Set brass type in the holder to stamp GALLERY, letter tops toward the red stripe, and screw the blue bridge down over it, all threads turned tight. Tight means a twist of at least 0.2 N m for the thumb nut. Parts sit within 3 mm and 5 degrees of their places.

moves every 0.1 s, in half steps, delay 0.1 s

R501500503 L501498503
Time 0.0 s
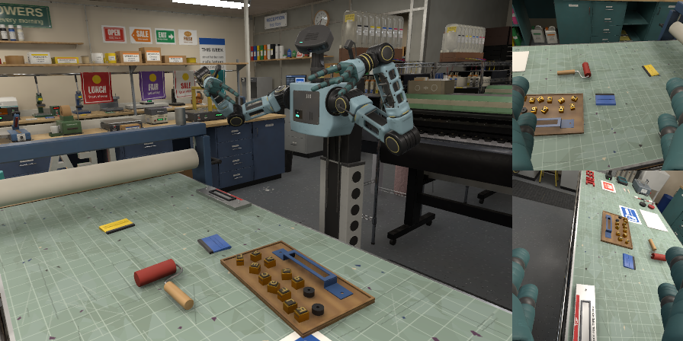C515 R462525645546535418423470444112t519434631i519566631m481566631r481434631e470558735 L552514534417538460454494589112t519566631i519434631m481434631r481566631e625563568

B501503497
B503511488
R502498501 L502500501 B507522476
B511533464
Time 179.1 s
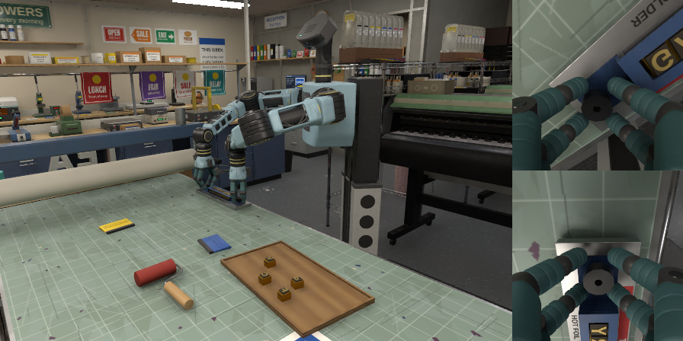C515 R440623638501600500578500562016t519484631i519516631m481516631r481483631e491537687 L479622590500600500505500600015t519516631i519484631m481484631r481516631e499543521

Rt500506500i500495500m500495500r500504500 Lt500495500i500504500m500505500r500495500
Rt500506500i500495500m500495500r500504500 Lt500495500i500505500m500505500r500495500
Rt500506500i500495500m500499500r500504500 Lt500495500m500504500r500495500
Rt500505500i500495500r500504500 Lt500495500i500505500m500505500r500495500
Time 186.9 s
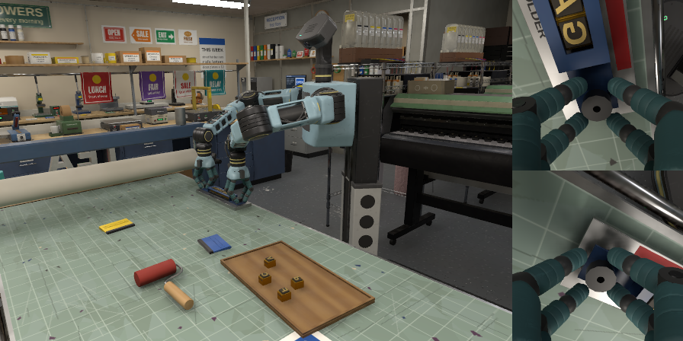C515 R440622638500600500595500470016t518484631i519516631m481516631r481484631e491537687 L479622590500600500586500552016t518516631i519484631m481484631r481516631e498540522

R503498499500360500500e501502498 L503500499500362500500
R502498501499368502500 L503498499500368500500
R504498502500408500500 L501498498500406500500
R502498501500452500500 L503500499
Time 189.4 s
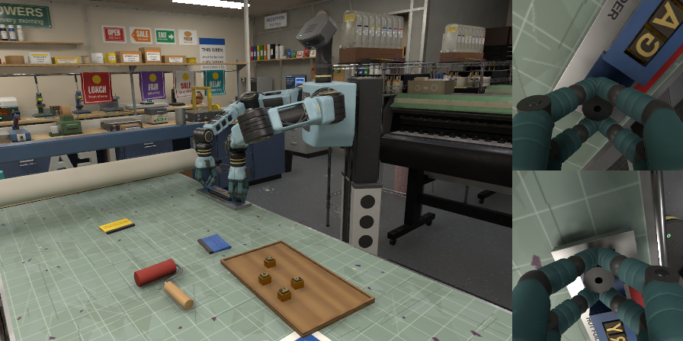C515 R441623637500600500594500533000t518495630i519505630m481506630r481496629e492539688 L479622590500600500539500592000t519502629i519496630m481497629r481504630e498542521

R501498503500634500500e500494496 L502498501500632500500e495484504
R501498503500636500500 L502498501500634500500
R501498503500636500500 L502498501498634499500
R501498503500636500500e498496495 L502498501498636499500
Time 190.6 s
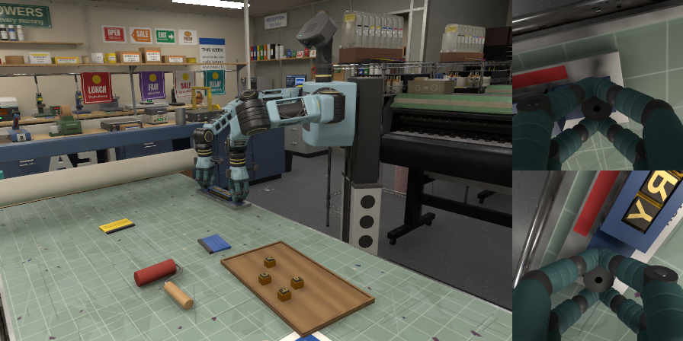C515 R441623638501600500452500412000t519497629i519504630m481506630r481496629e491536686 L479622590500600500535500406000t519501628i519494631m481497629r481504630e497536523

R497496501499636502500 L504498502500634500500i500530479
R497496501500636500500e498494492 L504498502498634499500e498490508
R499496502500636500500 L504498502498634499500
R499496502500636500500 L504498502500636500500
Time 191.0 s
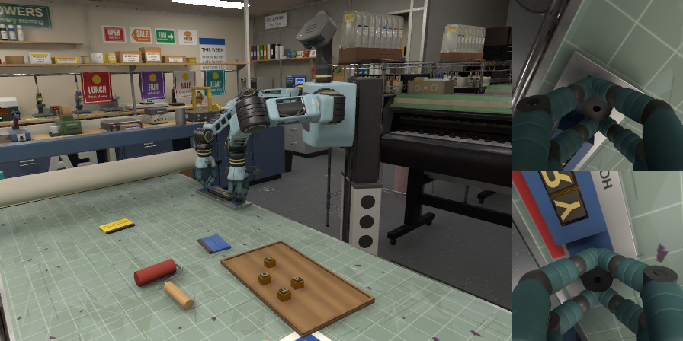C515 R441623638500600500404500473000t519496629i519504630m481504629r481498629e491535686 L479622590500600500457500410000t519500628i519493631m481498629r481504630e496534524

R499496502499636502500 L504498502500636500500e496490507
R499496502501636503500 L504498502500636500500
R499496502502636501500e497488489 L504498502499634502500
R499496502500636500500 L504498502500634500500
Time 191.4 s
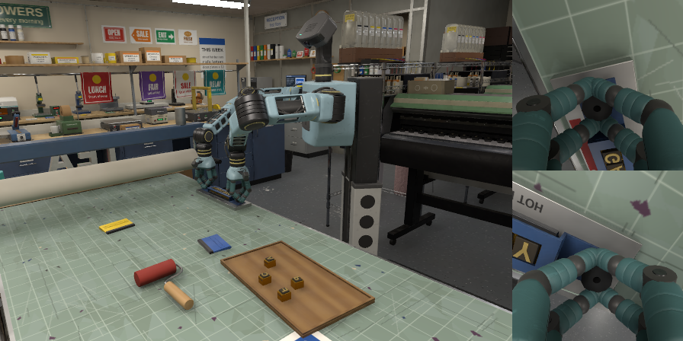C515 R441623638500600500414500551000t519496629i519503630m481504629r481498629e491533685 L479623590500600500405500468000t519500627i519493631m481498629r481505631e496532525

R499496502500636500500e497496496 L504498500500634500500e497490505
R499496502499634502500e499490490 L504498500500634500500e499490506
R499496502500634500500i500474481 L502498501500636500500
R499496502502636501500 L503498499500636500500m500524483
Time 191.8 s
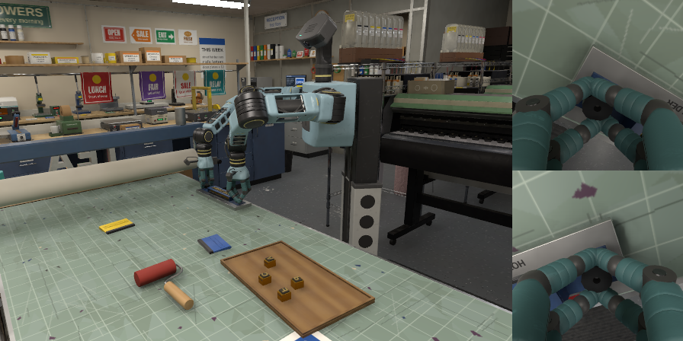C515 R441623638500600499477501597000t519495629i519503630m481504629r481498629e491532684 L479623590500600500411500546000t519500627i519492632m481500628r481506631e496531525

R499496502502628501500e498488487 L502496501500628500500i500533477r500469478e498492508
R499496502502592501500 L502496501500590500500
R499496502499548502500 L502496501499548502500
Lt499486492
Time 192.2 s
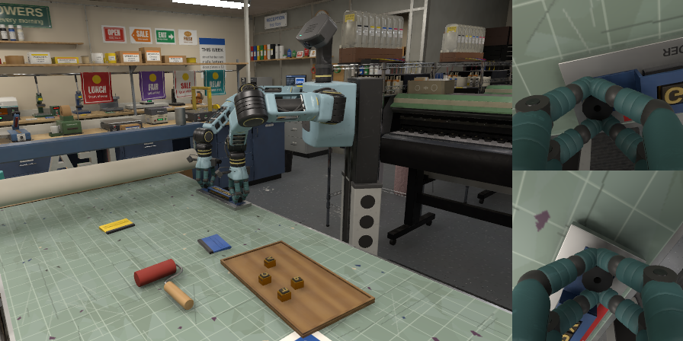C515 R441623638500600500543500590000t519496629i519503629m481504629r481498629e490530683 L479623590500600500459500591000t519500627i519492632m481499628r481507632e495529526

hold
hold
hold
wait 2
L502494501
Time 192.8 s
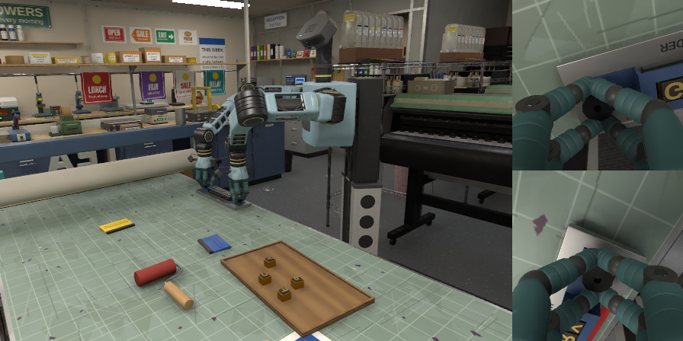C515 R441623637500600500546500589000t519496629i519504630m481504629r481498629e490529683 L479623590500600500462500593000t519500627i519492632m481500628r481508632e495529526

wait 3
R498496504500496500500t500515491i500476483m500478485r500522485 L502496501500498500500t499488493i500530480m500520486r500470479
R498496504500488500500t500505497i500489493m500490494r500508494 L502496501500488500500t499499499i500516490m500507495r500484490
R499496502500450500500t500492501i500506500m500506501r500492501 L502496501500450500500t499511503i500499497m500490502r500501497
R499496502500406500500t499488502i500512501m500512502r500486502 L501496503500408500500t499516504i500492499m500484504r500509500
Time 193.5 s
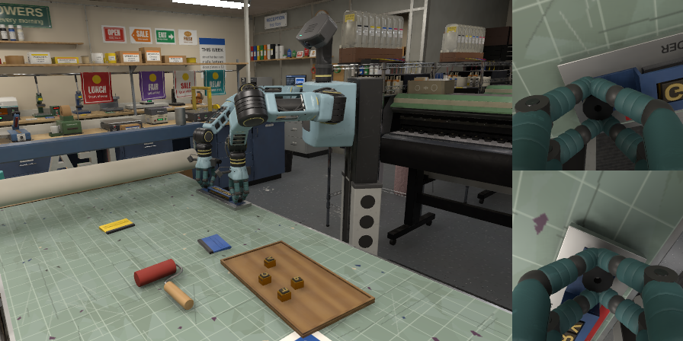C515 R441623638500600500543500590000t519497629i519503629m481504628r481498628e490530683 L479623590500600500458500591000t519501628i519493631m481500628r481507631e495529526

R499496502499374502500t499486503i500514503m500514503r500485503e499510502 L501494503500376500500t499516503i500488501m500485503e500506500
R499496502499362502500t499490502i500513502m500514503r500486503 L502496501500364500500t500513502i500488502m500486502r500511501
R500498500499360502500t500497501i500506501m500508502r500490502 L503500499500362500500t500504500m500493501r500505500
R502498501500360500500i500501501m500502501r500498501 L503500499500362500500t500499500i500498500m500498500r500502500e500508500
